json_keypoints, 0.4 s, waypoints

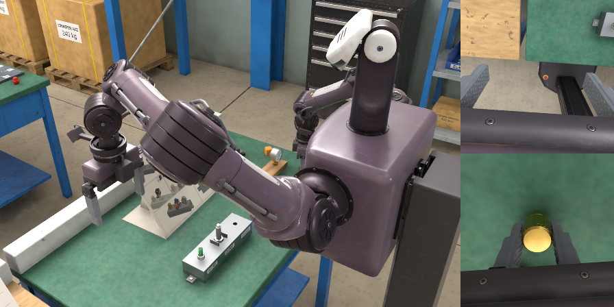R 451 -568 33, 0 0 -100, -36 93 0, 32. L 449 308 445, 0 0 -100, 0 -100 0, 110. Base. Camera -197 805 1064, 49 -68 -54, -82 -57 -2
{"right": {"points": [450.9, -568.4, 153.3, 460.1, -592.0, 33.2, 441.6, -543.8, 33.4]}, "left": {"points": [449.2, 307.4, 565.1, 449.0, 242.6, 445.0, 449.0, 372.6, 445.2]}, "base": [0.0, 0.0, 0.000]}

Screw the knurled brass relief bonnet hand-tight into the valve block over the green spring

{"right": {"points": [451.2, -565.9, 173.2, 458.4, -585.4, 53.1, 443.1, -546.1, 53.2]}, "left": {"points": [449.3, 307.3, 565.1, 449.1, 242.4, 445.1, 449.1, 372.4, 445.1]}}
